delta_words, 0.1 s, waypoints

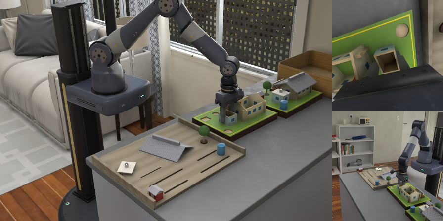R 230 769 1467, 0 100 0, -77 0 -63, 47. Base. Camera 822, -2 44 90, 100 3 0

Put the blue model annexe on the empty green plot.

R right 0 tipaway 0 open 15 B500500500
